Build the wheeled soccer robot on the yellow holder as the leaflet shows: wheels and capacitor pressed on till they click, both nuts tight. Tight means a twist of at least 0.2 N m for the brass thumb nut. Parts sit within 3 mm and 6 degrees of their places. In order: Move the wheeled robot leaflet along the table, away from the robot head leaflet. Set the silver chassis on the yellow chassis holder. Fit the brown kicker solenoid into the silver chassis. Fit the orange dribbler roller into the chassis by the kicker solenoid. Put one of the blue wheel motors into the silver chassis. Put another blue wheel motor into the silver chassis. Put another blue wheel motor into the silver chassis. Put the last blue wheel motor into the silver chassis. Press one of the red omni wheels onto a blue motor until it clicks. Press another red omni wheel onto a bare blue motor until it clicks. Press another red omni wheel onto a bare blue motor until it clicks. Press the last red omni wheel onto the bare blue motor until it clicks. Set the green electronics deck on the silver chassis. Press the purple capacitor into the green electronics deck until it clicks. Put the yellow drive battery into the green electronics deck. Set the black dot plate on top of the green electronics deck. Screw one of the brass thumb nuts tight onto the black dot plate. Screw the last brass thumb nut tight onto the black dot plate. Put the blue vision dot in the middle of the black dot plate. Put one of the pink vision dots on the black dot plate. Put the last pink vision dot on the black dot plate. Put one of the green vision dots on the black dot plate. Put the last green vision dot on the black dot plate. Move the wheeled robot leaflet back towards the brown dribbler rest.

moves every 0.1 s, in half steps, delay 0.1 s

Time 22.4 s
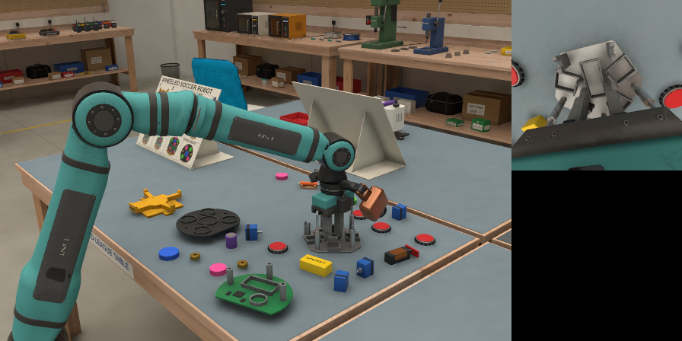C520 R544664573500600500576500566030

R443428527500472500500
R400428548500456500500
R367444567500446500500
R349460575500442500500
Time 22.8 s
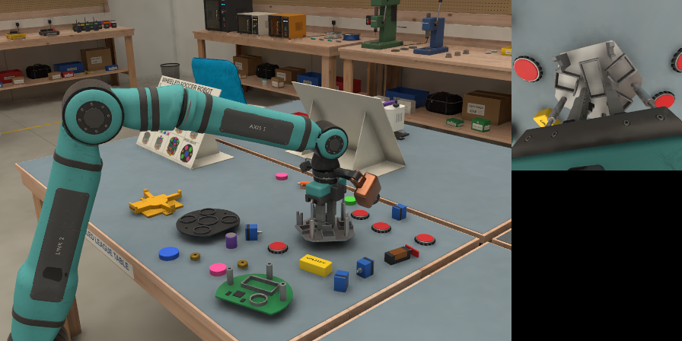C520 R537655576500600500567500574030

R343472578500440500500
R340476580501438501500
R339478579501438501500
R339478579501438501500
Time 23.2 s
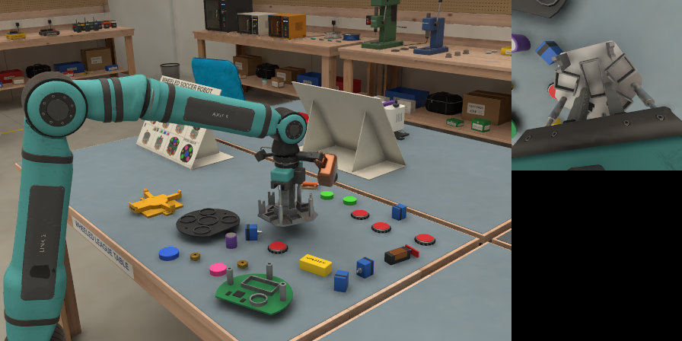C520 R513650589501600499538500592030

R341478577501438501500
R342476579501438501500
R342478579501438501500
R339478579501440501500
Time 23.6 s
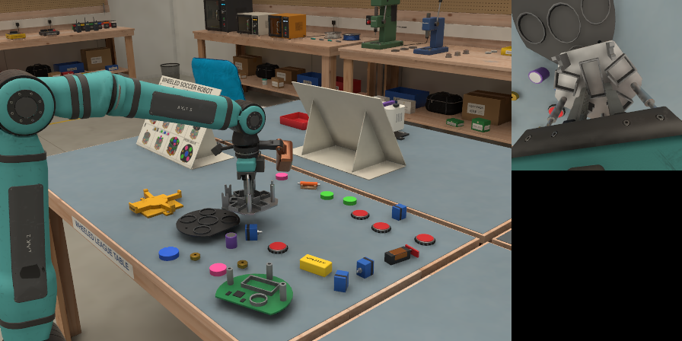C520 R488647602501600499504500600030

R339478579501440501500
R341478577501440501500
R343482578501440501500
R351490574501442501500
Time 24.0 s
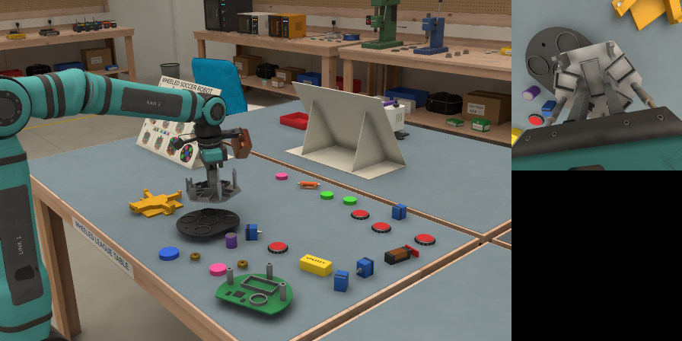C520 R462644616501600500470501595030

R378508559501450501500
R413526541500462503500
R452534522500476503500
R480532510501488501500
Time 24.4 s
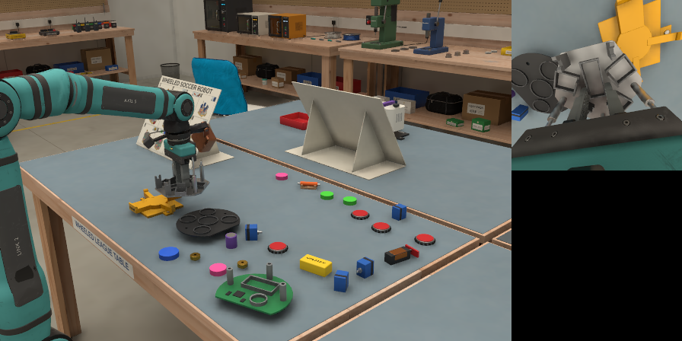C520 R441645627501600500443501582030

R491518502
R497508500
hold
hold
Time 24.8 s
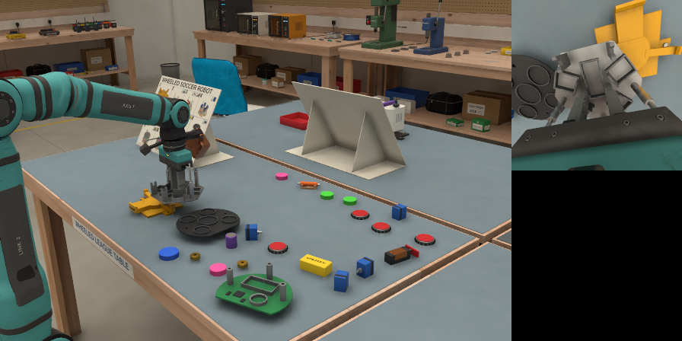C520 R439650628500600500439500579030

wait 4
R502496496
hold
hold
hold
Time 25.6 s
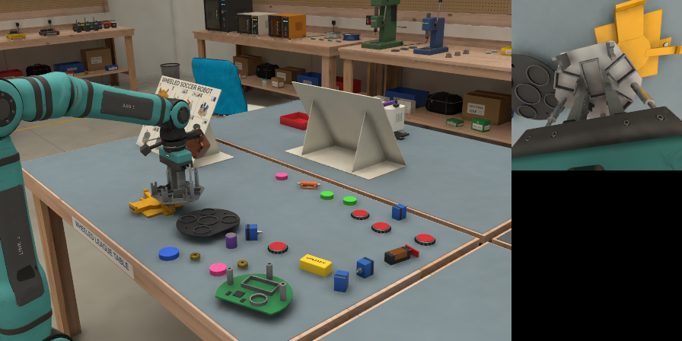C520 R439650628500600500439500579030

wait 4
R483498505
R465502515500498500500
R439506528
R422508539
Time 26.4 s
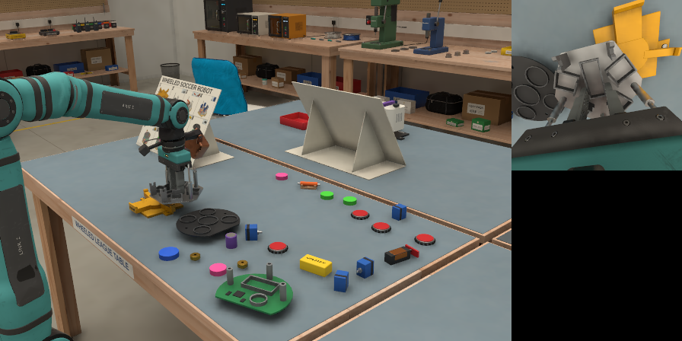C520 R437650629500600500439500579030

R416510541501498501500
R422510536
R442514526
R461514517
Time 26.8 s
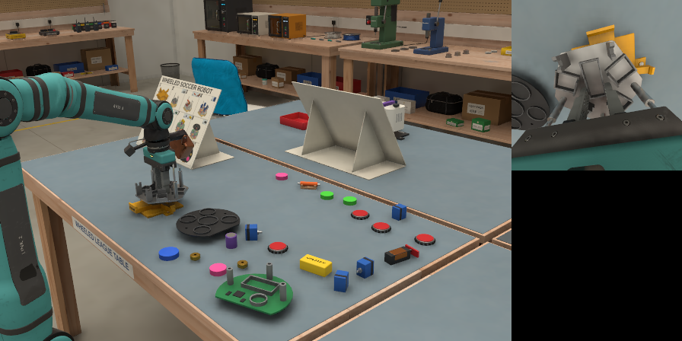C520 R425652636500600500438500578030

R480510508
R491504502
hold
hold
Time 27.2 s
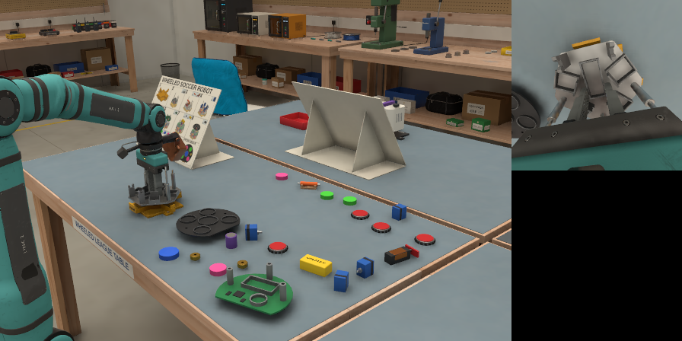C520 R420655638500600500438500578030

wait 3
R500498497497500500500
R500504497
R499508499
R499510499
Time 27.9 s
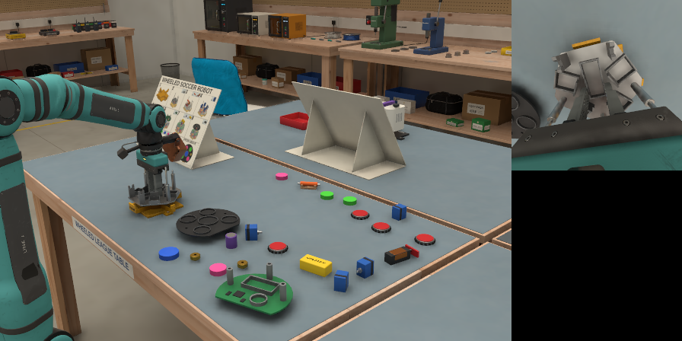C520 R420655638500600500438500578030

R499510499
R500510497
R500510497
hold
